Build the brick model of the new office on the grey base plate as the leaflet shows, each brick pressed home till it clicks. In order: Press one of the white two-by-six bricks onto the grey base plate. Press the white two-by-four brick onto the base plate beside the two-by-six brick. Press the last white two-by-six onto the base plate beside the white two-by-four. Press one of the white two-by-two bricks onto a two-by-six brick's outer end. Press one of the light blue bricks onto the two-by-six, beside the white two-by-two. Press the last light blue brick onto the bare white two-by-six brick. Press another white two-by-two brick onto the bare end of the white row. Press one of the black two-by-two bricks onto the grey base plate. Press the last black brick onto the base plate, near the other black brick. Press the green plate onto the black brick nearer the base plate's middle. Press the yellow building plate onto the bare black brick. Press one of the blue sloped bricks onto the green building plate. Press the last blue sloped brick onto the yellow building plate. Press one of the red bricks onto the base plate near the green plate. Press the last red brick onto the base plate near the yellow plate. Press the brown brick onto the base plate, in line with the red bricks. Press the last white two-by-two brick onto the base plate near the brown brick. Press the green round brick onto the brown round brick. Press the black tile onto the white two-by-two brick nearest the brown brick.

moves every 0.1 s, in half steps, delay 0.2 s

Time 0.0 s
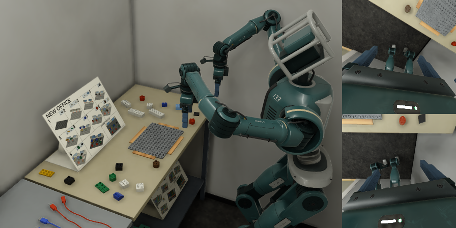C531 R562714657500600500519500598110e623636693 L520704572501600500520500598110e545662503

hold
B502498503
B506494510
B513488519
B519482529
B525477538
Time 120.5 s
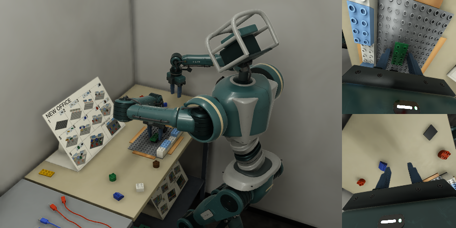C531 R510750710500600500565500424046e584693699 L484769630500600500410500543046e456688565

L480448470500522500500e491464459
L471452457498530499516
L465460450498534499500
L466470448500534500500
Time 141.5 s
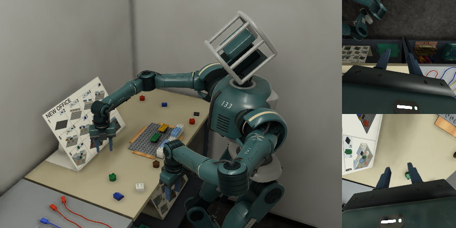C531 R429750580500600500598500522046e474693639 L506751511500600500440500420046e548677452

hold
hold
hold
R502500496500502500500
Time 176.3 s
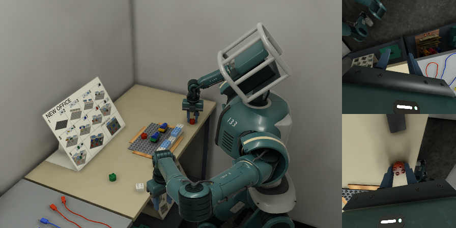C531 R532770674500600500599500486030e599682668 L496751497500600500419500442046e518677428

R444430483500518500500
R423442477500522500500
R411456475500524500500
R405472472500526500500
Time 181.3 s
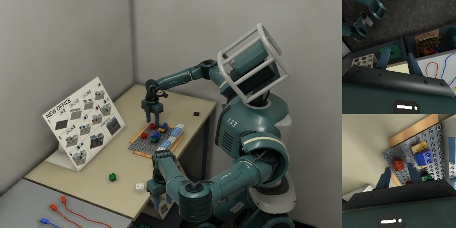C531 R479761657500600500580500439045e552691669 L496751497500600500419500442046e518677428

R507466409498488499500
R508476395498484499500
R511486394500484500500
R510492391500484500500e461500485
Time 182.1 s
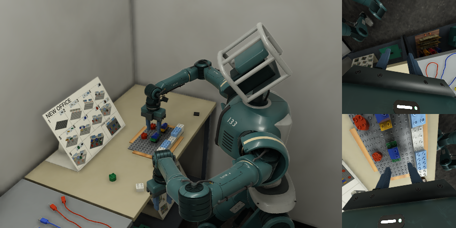C531 R483752616500600500591500458045e539690664 L496751497500600500419500442046e518677428

R510520396500484500500
R512532401498484499500
R510540415497488501500
R506542441499492502500
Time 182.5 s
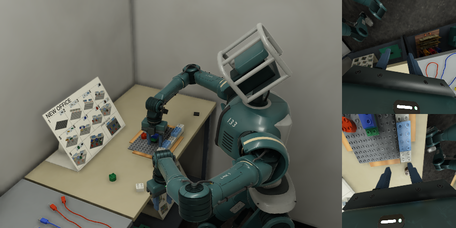C531 R485757593501600501595500470045e526694655 L496751497500600500419500442046e518677428

R503536468500494500500
R501522487
hold
hold
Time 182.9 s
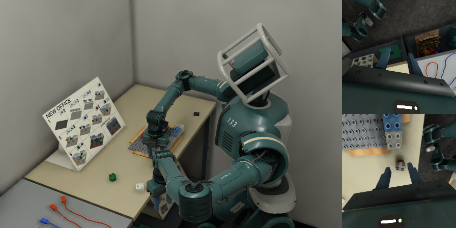C531 R486764584500600501597500474045e520698650 L496751497500600500419500442046e518677428

hold
R502516494
R503530488
R502536490
R501530498
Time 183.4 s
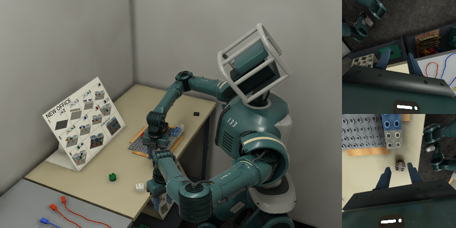C531 R487767584500600500597500474045e520700649 L496751497500600500419500442046e518677428

R502518501
R500506500
hold
R500498500498500499460
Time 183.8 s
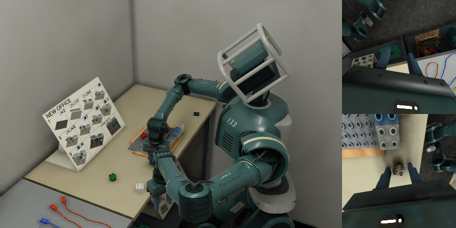C531 R487772583500600500597500474045e519702648 L496751497500600500419500442046e518677428

R500498500498500499460
R499500502500500500460
R500500500500500500465
hold
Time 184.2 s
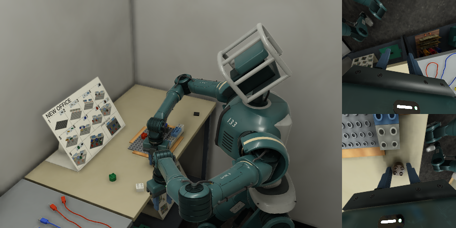C531 R487772583501600500597499474031e520702648 L496751497500600500419500442046e518677428

hold
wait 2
R495474507
R488450517502498501500
R472442536500492500500
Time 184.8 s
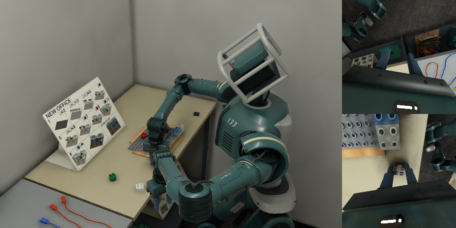C531 R487771583501600500597499474030e520701649 L496751497500600500419500442046e518677428

R456450557500488500500
R444464574500488500500e522472525
R439478585502488501500e518478519
R437496586502486501500e512490512
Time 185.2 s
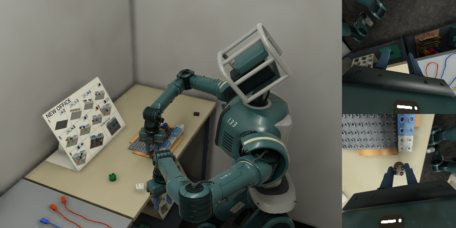C531 R479759593500600500598500480030e523695653 L496751497500600500419500442046e518677428

R438510584500486500500
R443526578500488500500
R453538564502488501500
R473544538
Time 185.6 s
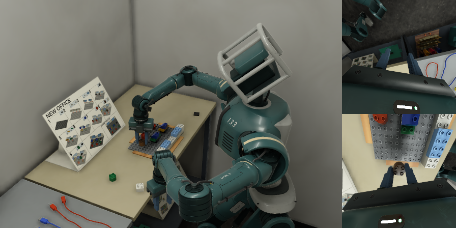C531 R466759611501600499599499490030e525694655 L496751497500600500419500442046e518677428

R489540515
R497522503499498502500
R499508502
R500500500500500500500
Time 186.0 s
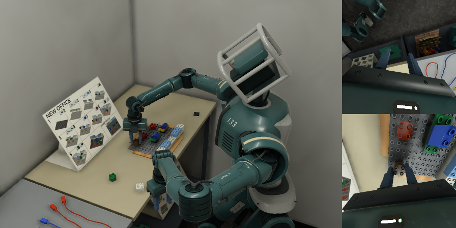C531 R460768618500600500600500494030e524697654 L496751497500600500419500442046e518677428

hold
hold
R502502501
R504504502500498500500
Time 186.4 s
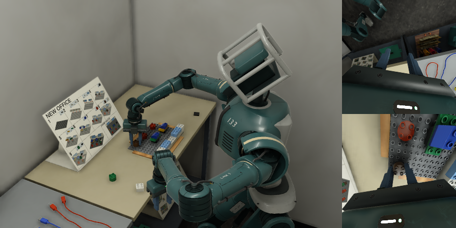C531 R460768618500600500600500495030e524697654 L496751497500600500419500442046e518677428

R503506503
R501508503
hold
hold
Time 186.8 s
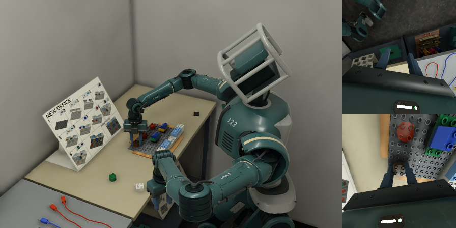C531 R461769619500600500600500496030e525697654 L496751497500600500419500442046e518677428

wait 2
R501506498
R501510498
R500516500
R500520500
R500520500
R503522499
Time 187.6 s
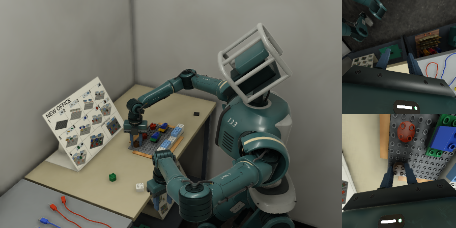C531 R461770619500600500600500495030e524698654 L496751497500600500419500442046e518677428

R503524499
hold
hold
R503514499
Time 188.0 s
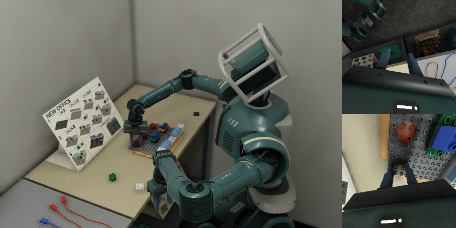C531 R461770619499600500600501495030e525698654 L496751497500600500419500442046e518677428

R503506499501500498516
R501504498
hold
R500498500
R500494500
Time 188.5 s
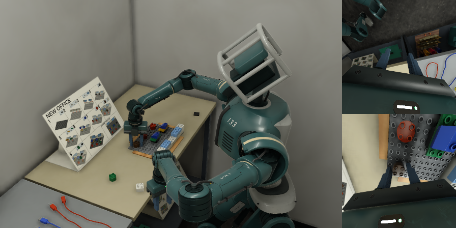C531 R461771619500600500600500495046e524698654 L496751497500600500419500442046e518677428

R500478496
R501458483
R505454452500496500500
R508458421500494500500
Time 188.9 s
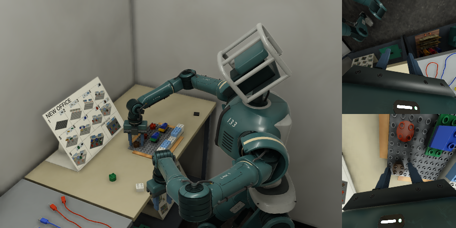C531 R461767618500600500600500495046e524696654 L496751497500600500419500442046e518677428

R512468403500492500500
R513478394500492500500e460490461
R515486389498492499500
R514492393498492499500
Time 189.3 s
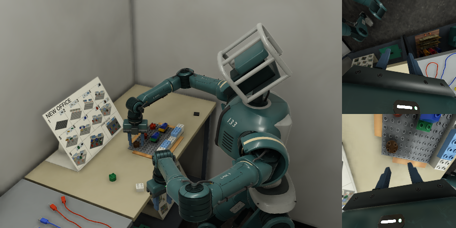C531 R463759600500600500600500500046e517694648 L496751497500600500419500442046e518677428

R513496390500490500500
R513500390500492500500
R514504391500492500500
R514510393500492500500
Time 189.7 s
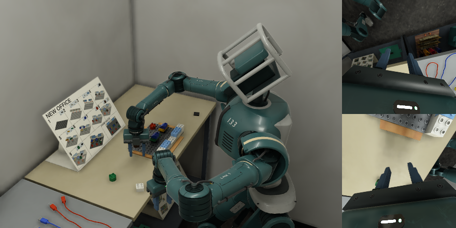C531 R466757576500600500600500507046e508695634 L496751497500600500419500442046e518677428

R514516397498492499500
R513520405497492501500
R510526432499494502500
R507528459
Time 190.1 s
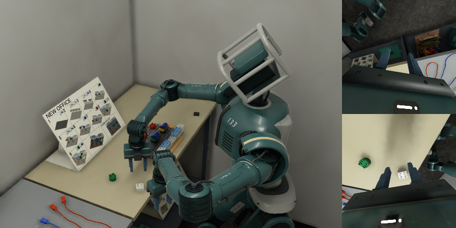C531 R469760552501600500599499513046e500698617 L496751497500600500419500442046e518677428

R502518481
hold
hold
hold
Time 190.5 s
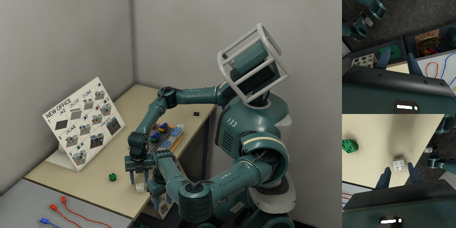C531 R470764544500600500599500515046e499700612 L496751497500600500419500442046e518677428

hold
R502516501
R504534500
R504536500
R500528500
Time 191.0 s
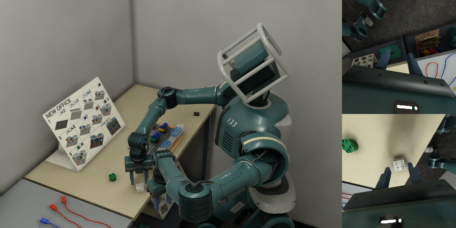C531 R470767544500600500599500515046e500702612 L496751497500600500419500442046e518677428

R500514500
hold
R500500500
R500500500500500500460
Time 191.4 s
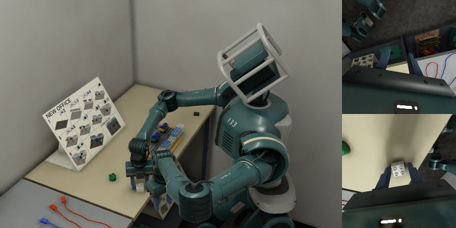C531 R470772544500600500599500515046e500704612 L496751497500600500419500442046e518677428

R500500500500500500460
R500500500500500500460
R500500500500500500463
hold
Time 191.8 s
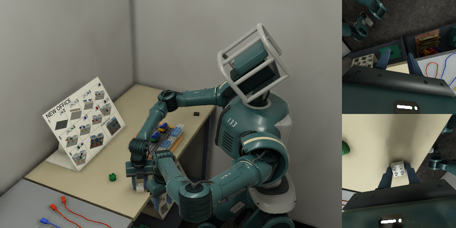C531 R470772544500600500599500515031e500704612 L496751497500600500419500442046e518677428

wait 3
R499480506500498500500
R500460520500492500500
R503458545500482500500
R505466565499472497500
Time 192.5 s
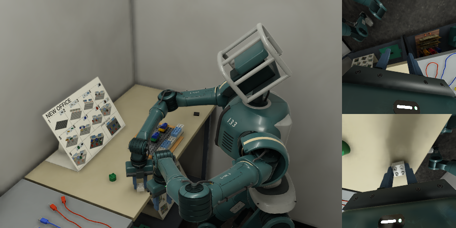C531 R470769545500600500599500516031e500702614 L496751497500600500419500442046e518677428

R505474580499466497500
R505480585500464500500
R506486587502464501500
R507492586503464499500
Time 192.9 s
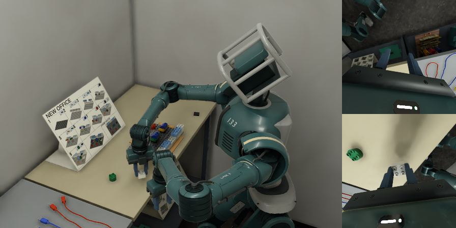C531 R471762560500600499593500537031e505697629 L496751497500600500419500442046e518677428

R507496586501464498500
R506498587501464498500e543484562
R506500587500464500500
R504502587500464500500
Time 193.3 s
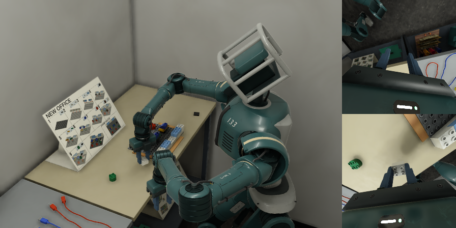C531 R473760580500600500579500562031e514694644 L496751497500600500419500442046e518677428

R506508587501464498500
R507512586501464498500
R507518579502466501500
R505524570502470501500
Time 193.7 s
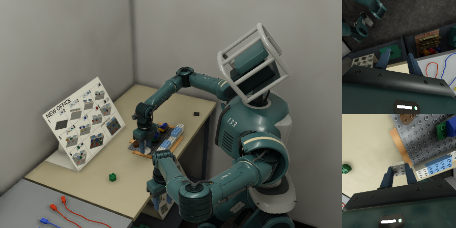C531 R474761599501600500559500581031e525693655 L496751497500600500419500442046e518677428

R502528546500480500500
R501530522500492500500
R501520507
R499506502
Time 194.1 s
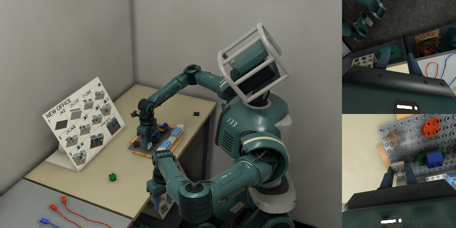C531 R475766611500600500543500590031e531695659 L496751497500600500419500442046e518677428

hold
hold
R498502499500498500500
R497504501
R497506501
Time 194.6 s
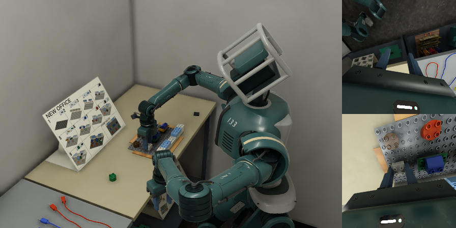C531 R475768612500600500543500590031e530695659 L496751497500600500419500442046e518677428

R500508500
hold
hold
R500504500
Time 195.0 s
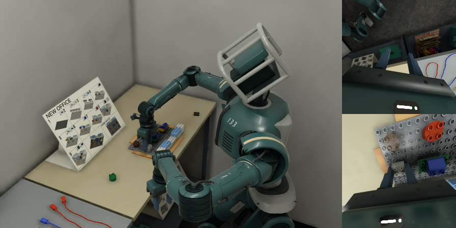C531 R475769612500600500542500591031e530695659 L496751497500600500419500442046e518677428

R500506500
hold
hold
R499504502
R499502502
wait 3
R499504502
R499508502
R499512502
R499516502
R499518502
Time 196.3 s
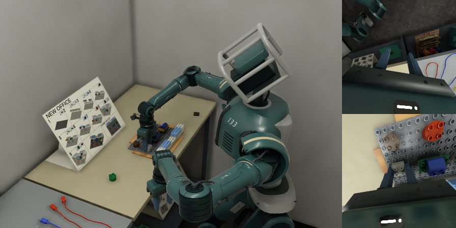C531 R475770612500600500542500591031e530696658 L496751497500600500419500442046e518677428

R499516502
R499518502
R499520502
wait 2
R499512502
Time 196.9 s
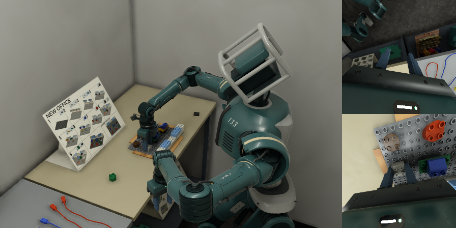C531 R475770612500600500542500591031e530696658 L496751497500600500419500442046e518677428

R499504502500500500515
R499502502
hold
hold
R500496500
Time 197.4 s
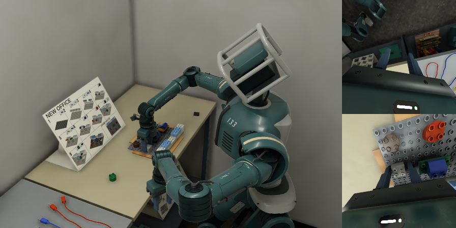C531 R475771612500600500542500591046e530696658 L496751497500600500419500442046e518677428

R498476499
R497456497500502500500
R486454477500508500500e484482491
R473462458500518500500e460482472
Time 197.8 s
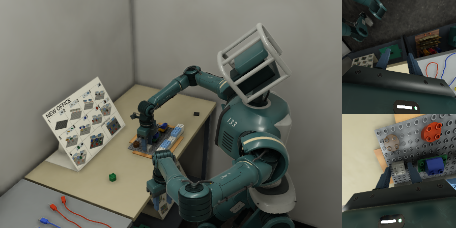C531 R474765612500600500543500590046e531694659 L496751497500600500419500442046e518677428

R458472436501526498500e447494457
R449480421500534500500e436502442
R445488415500536500500e433500432
R445492415500536500500
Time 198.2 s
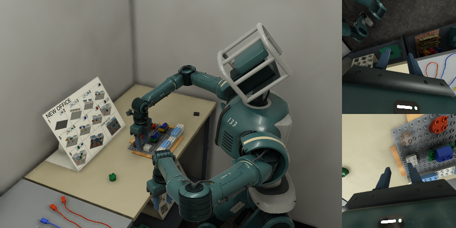C531 R466759599500600500559500581046e519692650 L496751497500600500419500442046e518676428

R445496415499536502500
R445500415499536502500
R445506415499536502500
R446510418499534502500
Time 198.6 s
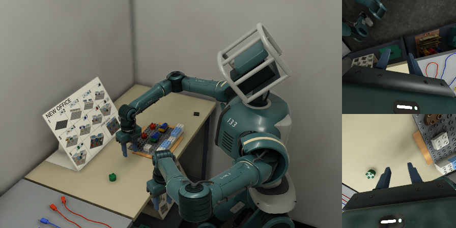C531 R454758580501600500579500561046e506693632 L496751497500600500419500442046e518677428

R449516421500534500500
R454520430500530500500
R466524448501522503500
R480526472501512503500
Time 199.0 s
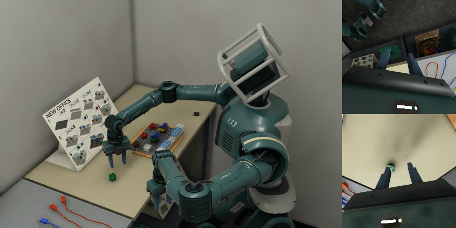C531 R442761563501600500592499539046e499696611 L496751497500600500419500442046e518677428

R490518489
hold
hold
hold
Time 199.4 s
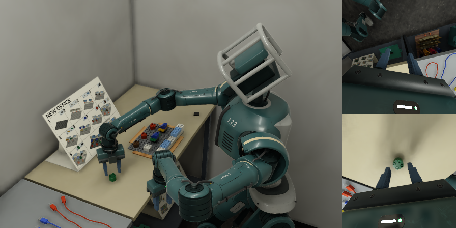C531 R439764559500600500594499534046e498698605 L496751497500600500419500442046e518677428

R499518502
R497534503
R497538503
R499528502
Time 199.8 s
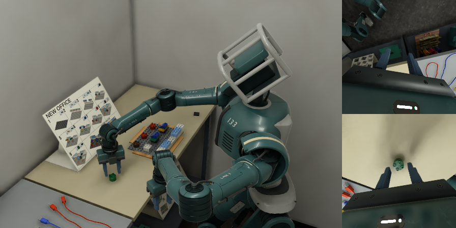C531 R439768560500600500594500534046e498700604 L496751497500600500419500442046e518677428

R502514501
R500504500
hold
R500500500500500500460
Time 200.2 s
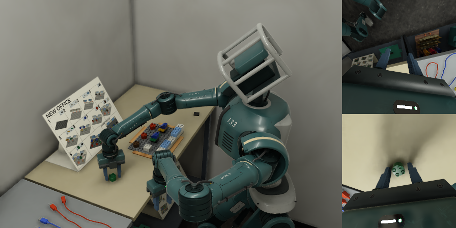C531 R439772560500600500594500534046e498702603 L496751497500600500419500442046e518677428

R500500500500500500460
R500500500500500500460
hold
hold
hold
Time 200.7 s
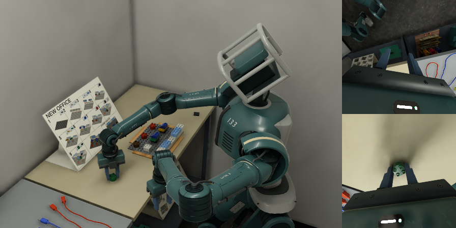C531 R439772560500600500594500534031e498702603 L496751497500600500419500442046e518677428

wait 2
R502478505
R504456515500496500500
R511446540500490500500
R521450563500484500500
R529460580498480499500
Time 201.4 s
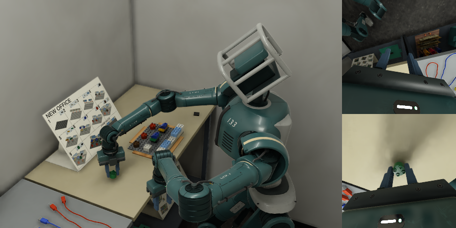C531 R440765562500600500593500537031e499698610 L496751497500600500419500442046e518677428

R532472588498478499500
R534482593501478498500
R534486593501478498500
R533492595501478498500
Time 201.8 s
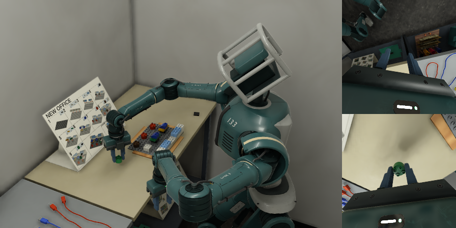C531 R446758580499600499586501550031e505694630 L496751497500600500419500442046e518677428

R534498593501478498500
R534504593501478498500
R532508592501478498500
R530516583500480500500
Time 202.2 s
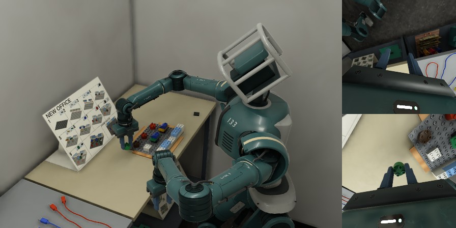C531 R454756601500600500576500564031e516692646 L496751497500600500419500442046e518677428

R525522569500484500500
R516528544500490500500
R507528520
R502518505
